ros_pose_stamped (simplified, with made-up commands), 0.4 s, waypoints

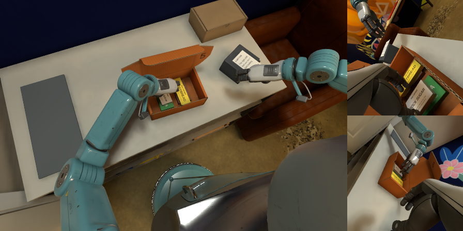R 432 -249 892, 35 -4 -94, 35 93 9, 35, tips 15 22 124, 21 72 126, 4 72 125. L 498 38 815, 30 1 -95, -3 100 -1, 52, tips 16 -13 125, 21 -80 125, 4 -80 125. Base. Camera 207 145 1454, 28 -17 -95, -30 -95 8
right_pose: {position: {x: 0.4320, y: -0.2485, z: 0.8919}, orientation: {x: 0.181, y: 0.967, z: 0.013, w: 0.178}}
right_gripper: {position: 0.0346}
right_thumb: {thumb_x: 0.0150, thumb_y: 0.0220, thumb_z: 0.1241}
right_index: {index_x: 0.0211, index_y: 0.0715, index_z: 0.1256}
right_middle: {middle_x: 0.0040, middle_y: 0.0718, middle_z: 0.1253}
left_pose: {position: {x: 0.4977, y: 0.0383, z: 0.8149}, orientation: {x: -0.017, y: 0.989, z: 0.000, w: 0.150}}
left_gripper: {position: 0.0523}
left_thumb: {thumb_x: 0.0155, thumb_y: -0.0129, thumb_z: 0.1246}
left_index: {index_x: 0.0210, index_y: -0.0802, index_z: 0.1252}
left_middle: {middle_x: 0.0041, middle_y: -0.0802, middle_z: 0.1253}
base: {forward: 0.0000, left: 0.0000, turn_left: 0.000}

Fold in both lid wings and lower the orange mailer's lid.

right_pose: {position: {x: 0.4318, y: -0.2485, z: 0.8921}, orientation: {x: 0.181, y: 0.967, z: 0.012, w: 0.178}}
right_gripper: {position: 0.0341}
right_thumb: {thumb_x: 0.0150, thumb_y: 0.0225, thumb_z: 0.1241}
right_index: {index_x: 0.0210, index_y: 0.0704, index_z: 0.1247}
right_middle: {middle_x: 0.0039, middle_y: 0.0721, middle_z: 0.1255}
left_pose: {position: {x: 0.4977, y: 0.0383, z: 0.8549}, orientation: {x: -0.019, y: 0.989, z: 0.000, w: 0.146}}
left_gripper: {position: 0.0529}
left_thumb: {thumb_x: 0.0149, thumb_y: -0.0121, thumb_z: 0.1246}
left_index: {index_x: 0.0210, index_y: -0.0801, index_z: 0.1252}
left_middle: {middle_x: 0.0041, middle_y: -0.0803, middle_z: 0.1253}
base: {forward: -0.0003, left: -0.0001, turn_left: 0.000}
